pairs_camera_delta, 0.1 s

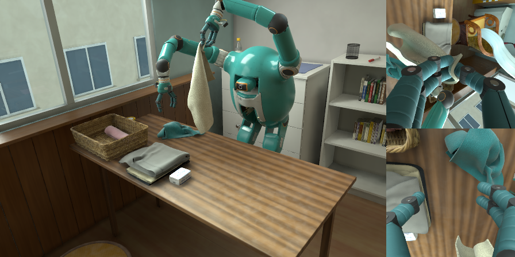R -149 -119 1754, 5 92 40, 67 -33 67, 78, tips 0 -48 145, 12 47 146, -12 47 146. L 55 -413 1526, -38 92 -12, -55 -33 -76, 0, tips 0 10 145, 12 -4 146, -12 -3 146. Base. Camera 1557, -6 -91 -40

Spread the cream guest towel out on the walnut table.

R: position x=+0 y=+0 z=+0 grip=-1 thumb thumb_x=+0 thumb_y=+0 thumb_z=+0 index index_x=+0 index_y=+0 index_z=+0 middle middle_x=+0 middle_y=+0 middle_z=+0 | L: position x=+0 y=+0 z=+0 thumb thumb_x=+0 thumb_y=-11 thumb_z=-5 index index_x=+0 index_y=+9 index_z=-3 middle middle_x=+0 middle_y=+7 middle_z=-3 | base forward=+6 left=+35 turn_left=+0.0
